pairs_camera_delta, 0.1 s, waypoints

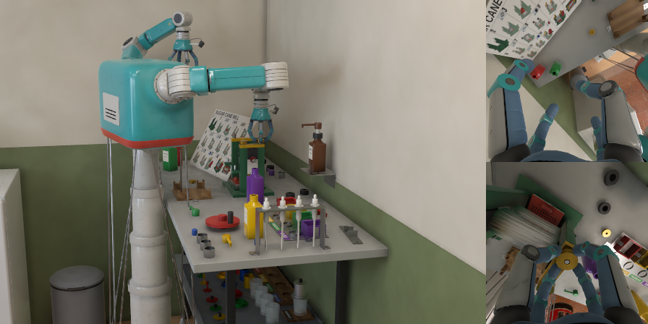R 70 -91 2483, 0 98 21, -1 21 -98, 26, tips 0 -19 123, 20 0 123, 0 21 123, -21 0 123. L -264 -414 2765, -1 98 20, 47 18 -86, 38, tips 0 25 123, 63 0 123, 0 -27 123, -63 0 123. Base. Camera 646, 0 -98 -21

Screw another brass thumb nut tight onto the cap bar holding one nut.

R: position x=+0 y=+0 z=+0 rotation rx=+0.0 ry=+16.9 rz=+3.6 grip=+1 thumb thumb_x=+0 thumb_y=+1 thumb_z=+0 index index_x=-2 index_y=+0 index_z=+0 middle middle_x=+0 middle_y=-2 middle_z=-1 ring ring_x=+2 ring_y=+0 ring_z=-1 | L: position x=+0 y=+1 z=+0 grip=-1 index index_x=+2 index_y=+0 index_z=+0 middle middle_x=+0 middle_y=-1 middle_z=+0 ring ring_x=+0 ring_y=+0 ring_z=+0 | base forward=-1 left=+0 turn_left=+0.1
